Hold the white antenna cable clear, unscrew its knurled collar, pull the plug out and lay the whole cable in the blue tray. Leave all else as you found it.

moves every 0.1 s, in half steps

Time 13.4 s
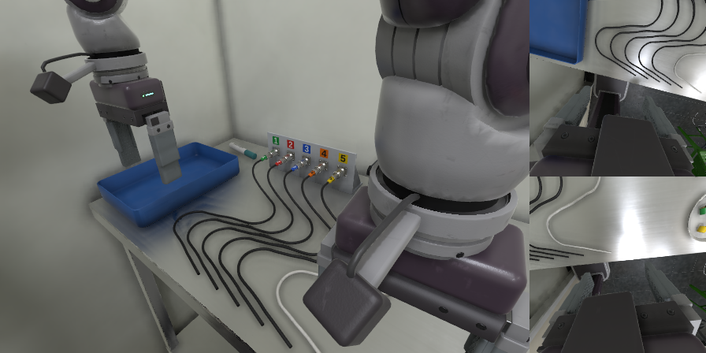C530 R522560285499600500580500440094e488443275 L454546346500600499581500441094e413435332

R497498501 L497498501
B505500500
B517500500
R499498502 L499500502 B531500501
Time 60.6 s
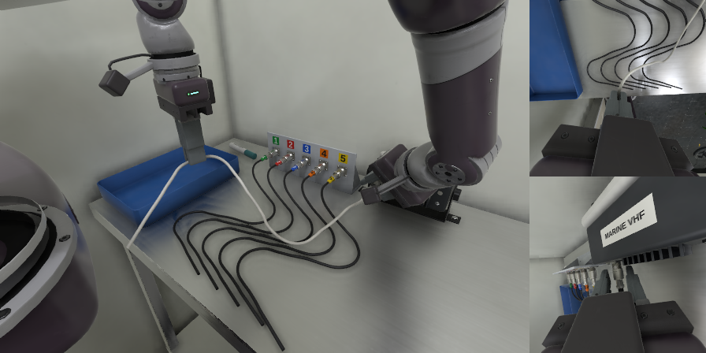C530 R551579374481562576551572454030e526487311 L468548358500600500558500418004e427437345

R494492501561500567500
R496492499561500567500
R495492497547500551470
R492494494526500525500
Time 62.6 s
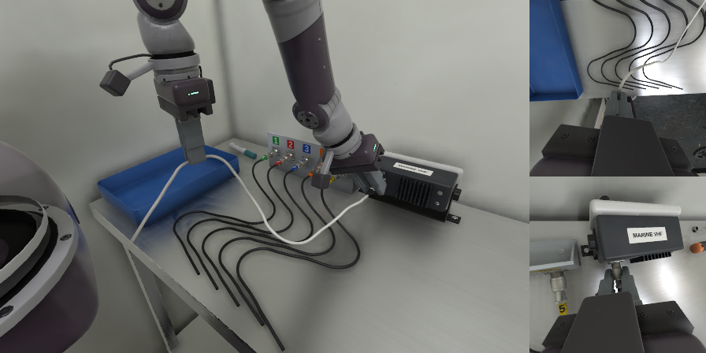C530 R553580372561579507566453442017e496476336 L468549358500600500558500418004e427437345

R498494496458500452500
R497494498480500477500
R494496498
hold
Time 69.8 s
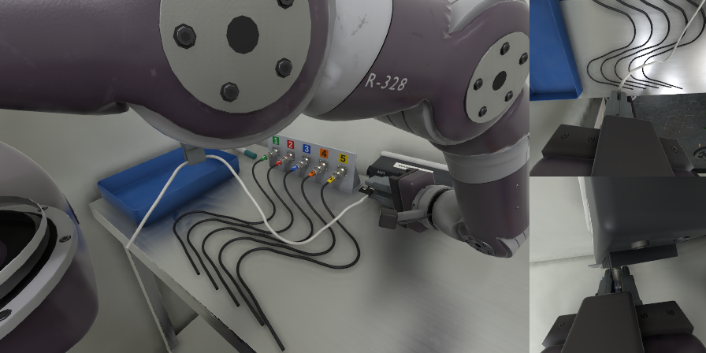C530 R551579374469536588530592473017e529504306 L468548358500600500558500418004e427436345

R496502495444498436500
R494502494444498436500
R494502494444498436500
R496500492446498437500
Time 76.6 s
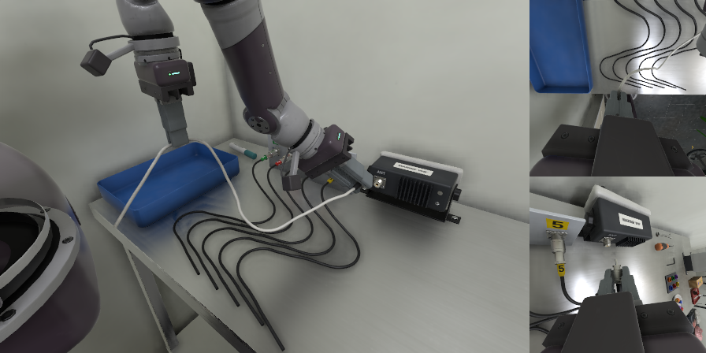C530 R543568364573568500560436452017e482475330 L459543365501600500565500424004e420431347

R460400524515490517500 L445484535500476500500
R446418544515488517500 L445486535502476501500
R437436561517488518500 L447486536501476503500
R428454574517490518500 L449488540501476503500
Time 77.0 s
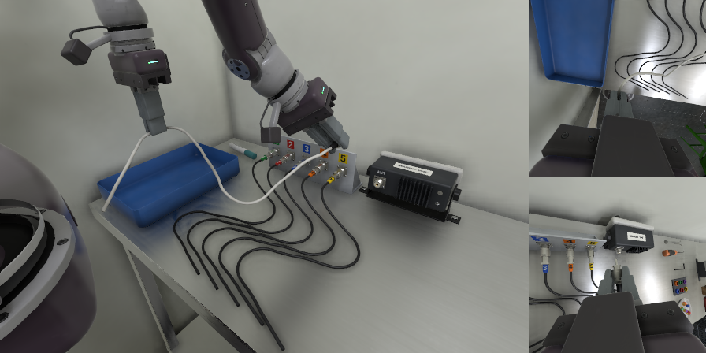C530 R531553374564576514571450450017e477458324 L448540373501600500577499436004e412428350

R422468580515490517500 L450490541502476501500
R420478583514488515500 L452492542502476501500
R421482582514488515500 L452492542500476500500
R421482582514490515500 L458494541500476500500
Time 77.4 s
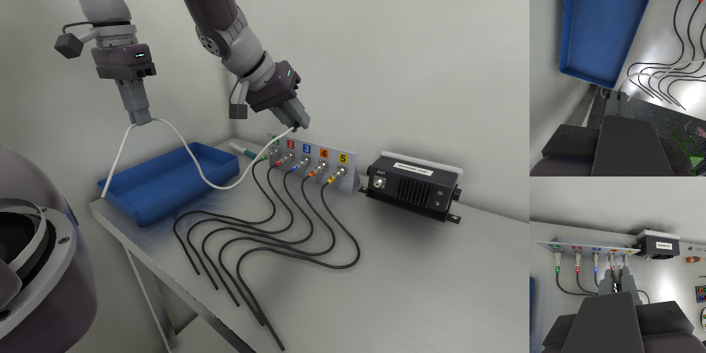C530 R515548391555580526579462451017e470455327 L438538382501600499587499451004e406426353

R421482584514490515500 L463496540502474501500
R421484584514490515500 L468498541501476503500
R420484583514490515500 L469498542501476503500
R420484583514488515500 L470500545502476501500
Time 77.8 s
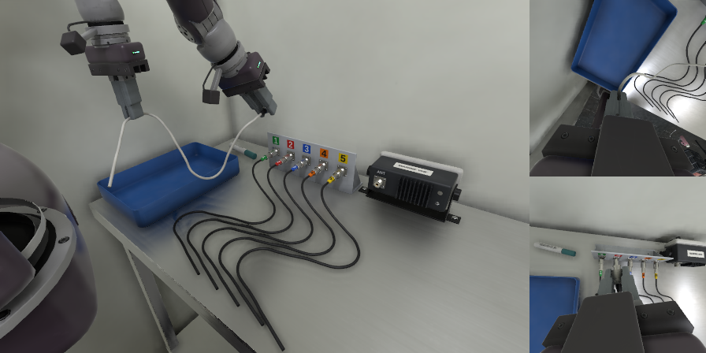C530 R499546409545582536585474453017e465456332 L431538391500600499594499467004e403427357

R418482582514488515500 L470502545502476501500
R418482582514490515500 L471502543502476501500
R420482583515490513500 L473502544502476501500
R421482582515490513500 L471504546502476501500
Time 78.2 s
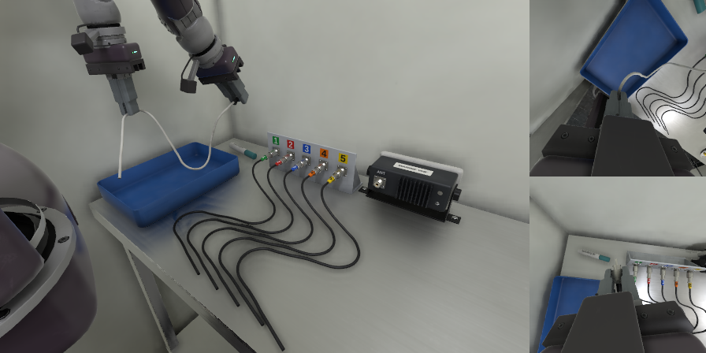C530 R483543426534581547589487457017e460459339 L425539401500600499599500484004e401428363

R421480582514488515500 L473504547502476501500
R419482581514488515500 L474502545502476501500
R425482575514490515500 L475502541500478500500
R451488547 L483500525500486500500
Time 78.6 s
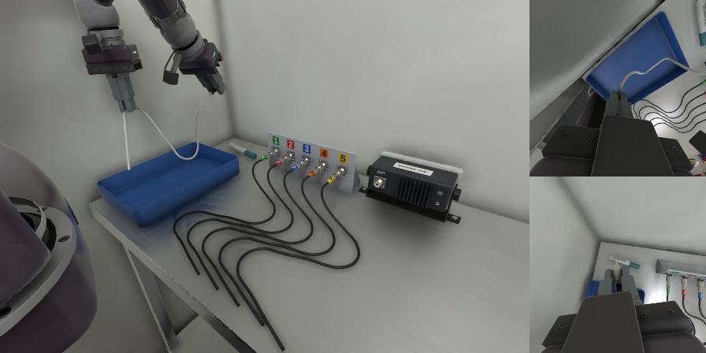C530 R469540441524580555593498462017e455466345 L420540409500600499600500499004e400430369

R482492517505496503500 L496500507502494501500
hold
hold
hold
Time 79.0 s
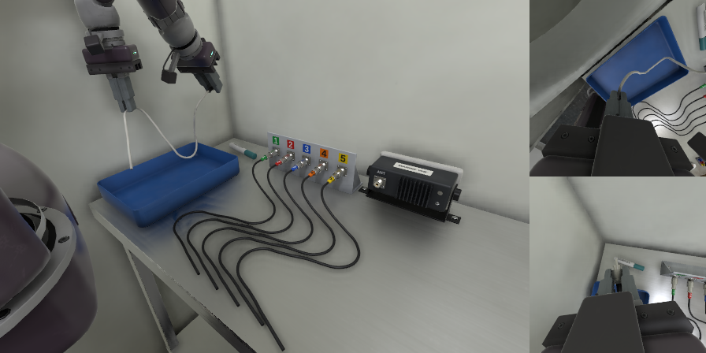C530 R466539444522579557593500464017e454467346 L420540410500600500600500502004e400431369

L498498499
L499498497
R501498498 L502498497
hold
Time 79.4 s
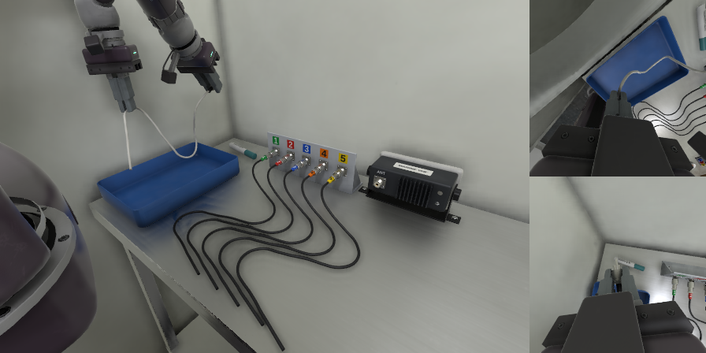C530 R466539444522579557593500464017e454468346 L420540411500600500600500502004e400431369

hold
hold
hold
R497512498500498500500 L499540497501498498500
R492526497499496502500 L498584496501496498500
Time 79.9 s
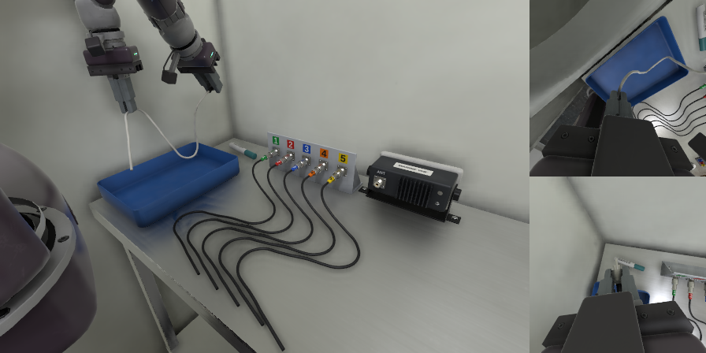C530 R466539444522579557593500464017e454468347 L420541411500600500600500502004e401432371

R492532497499496502500 L498604499500494500500
R493530500497494501500 L498604499500494500500
R492532497497494501500 L499604497501492498500
R491530496499494502500 L499604494503488499500
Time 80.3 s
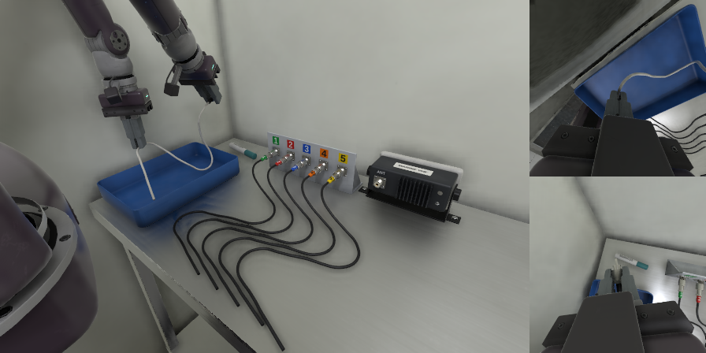C530 R464548444519580556595500468017e454472348 L419565411500600499600500507004e407445384

R491530496499496502500 L499602494503486499500
R491530496499494502500 L501596496501488498500
R491530496497494501500 L502576497501490498500
R491530496497494501500 L501552496
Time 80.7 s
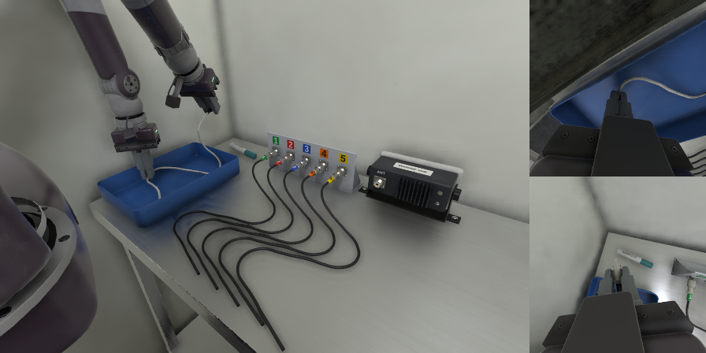C530 R462555444517581556596500472017e454476350 L419585411500600499599500516004e411461393

R491530496500494500500 L501524496503496499500
R490530493500494500500 L501506496500498500518
R488530492499494502500 L501498496500500500500
R490530493499494502500 L499494497
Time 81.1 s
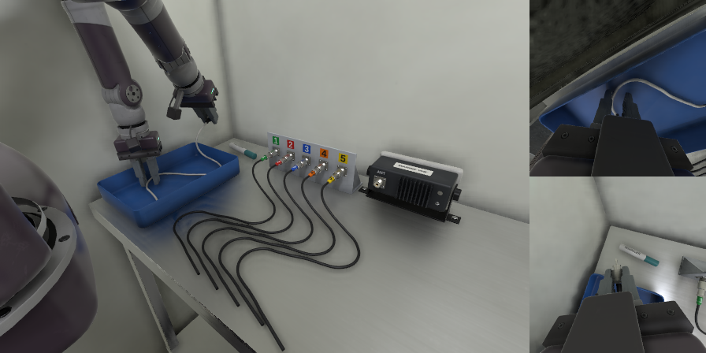C530 R460561444514582555597500476017e453480351 L419589411500600500598500517022e412464394

R489530495500494500500 L497470493
R485532490498492499500 L490444486
R468534476497484501500 L477424470
R448540463496476502500 L466412458500500500514
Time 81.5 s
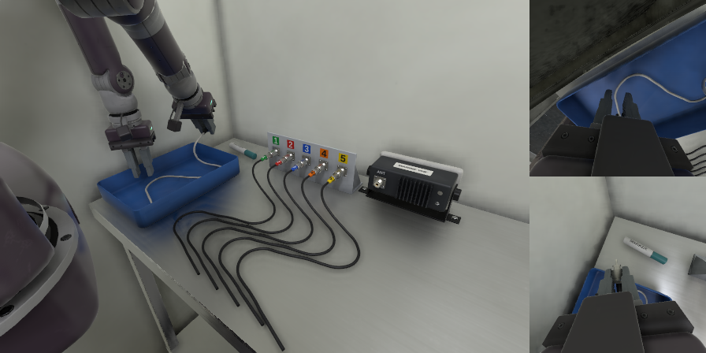C530 R456569442510583555598500483017e452484351 L417579408500600500599500517022e409455390

R447546464497472501500 L465406452500508500500
R456550475497470501500 L469404453499516502533
R471554490497468501500 L477400455499522502500
R481554497500470500500 L484406463499526502500
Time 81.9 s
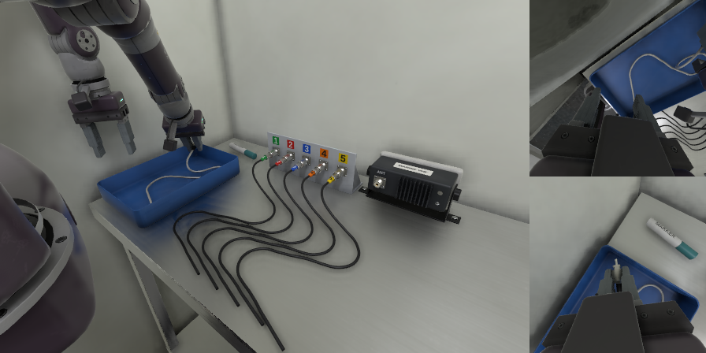C530 R447580438498584553600500504017e451487352 L410559398501600501600499508060e400436375

R486548500502474501500 L492440476499518502500
R488536499502478501500 L496476488
R493520500 L499496497
hold
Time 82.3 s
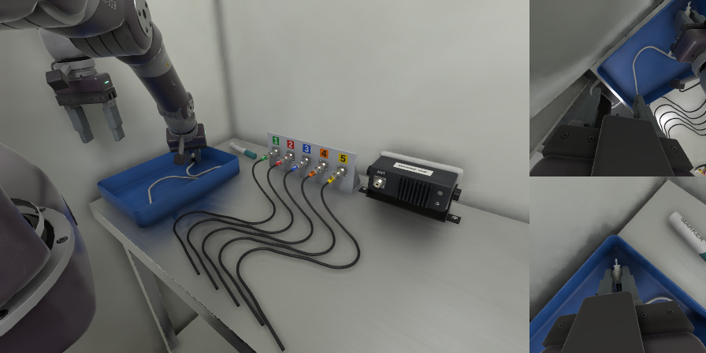C530 R444588438490584553598500519017e452496353 L409551395500600501600500500060e397431368

hold
hold
hold
R499498497500498500500
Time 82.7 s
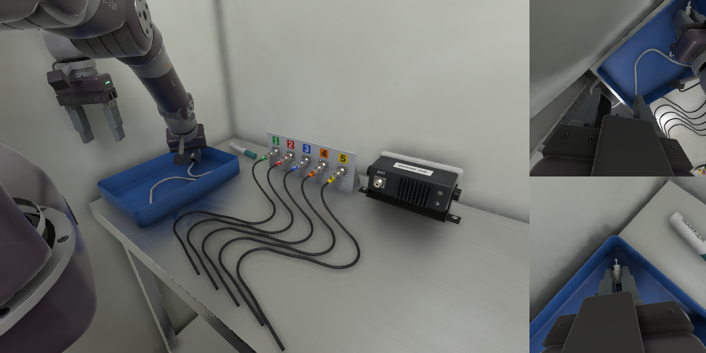C530 R444588438490584553598500519017e452496353 L409551395500600500600500500060e397431368

L502498497
hold
R502498497 L502496497
hold
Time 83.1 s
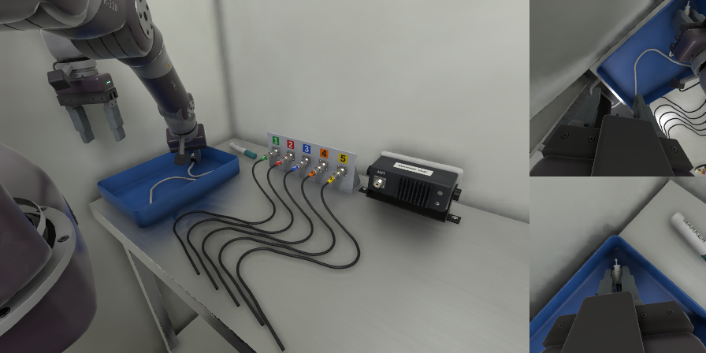C530 R444588438490584553598500520017e452496353 L410551395500600500600500500060e397431368

hold
hold
R499498497500500500515
hold
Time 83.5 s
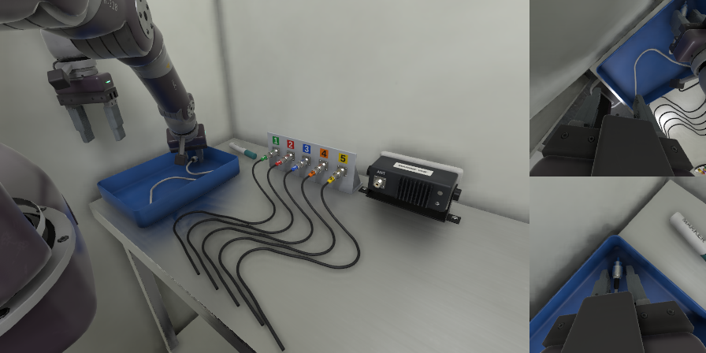C530 R444588438490584553598500520031e452496353 L410551395500600500600500500060e397431368

hold
hold
R501482498
R501454498
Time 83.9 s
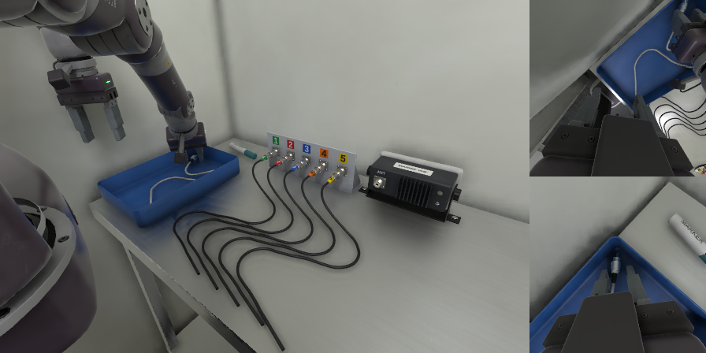C530 R444586438490584553598500520032e452495353 L410551395500600500600500500060e397431368

R502426497
R504406493
R513400485500500500512
R526402472
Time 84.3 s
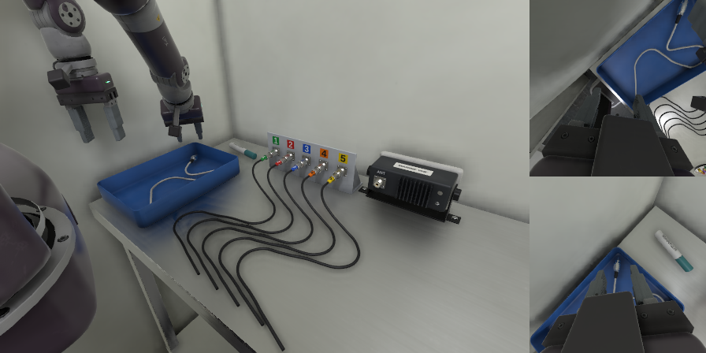C530 R446567436490584553598500520044e453479350 L410551395500600500600500500060e397431368

R539412456500500500516
R551422445
R544444453
R525472474
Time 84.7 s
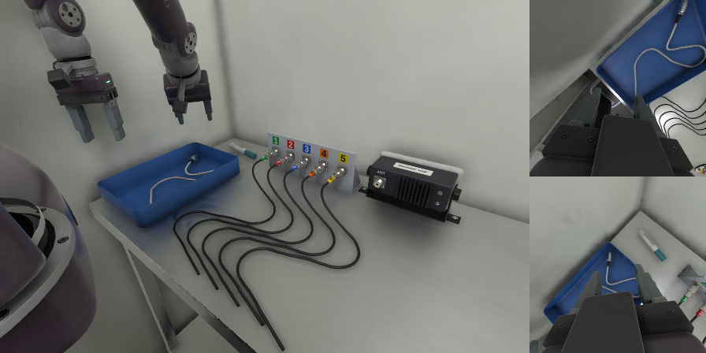C530 R454554428490584554598500520060e458463341 L410551395500600500600500500060e397431368

hold
hold
hold
hold
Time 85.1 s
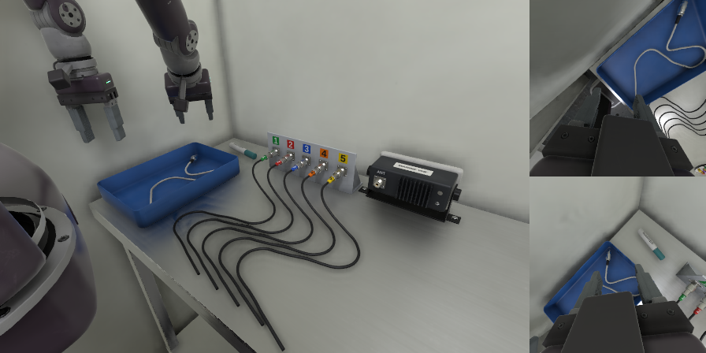C530 R455553427490584553598500520060e458462341 L410551396500600500600500500060e397431368

R501498496 L501498496
hold
hold
hold
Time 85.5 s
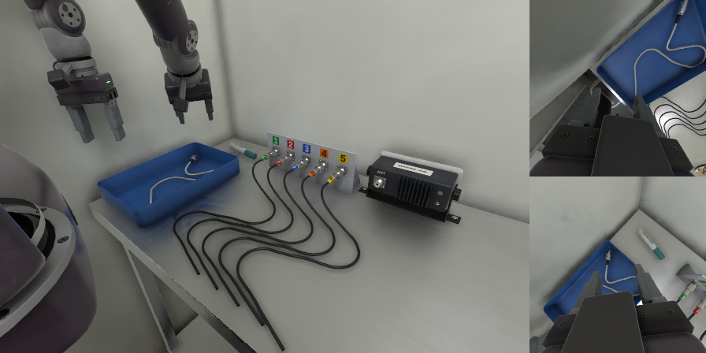C530 R455553427490584553598500520060e458462341 L410551395500600500600500500060e397431368

hold
hold
hold
hold
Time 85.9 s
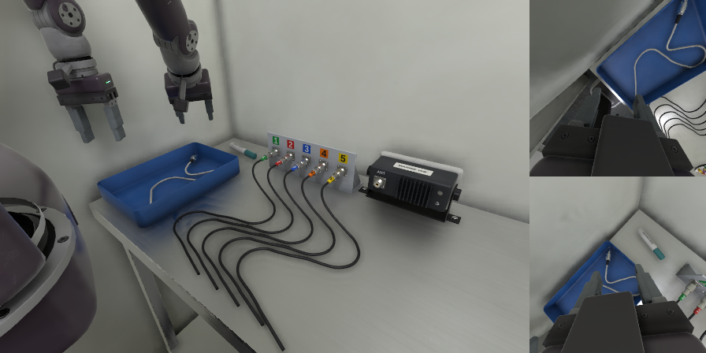C530 R455553427490584553598500520060e458462341 L410551395500600500600500500060e397431368

done
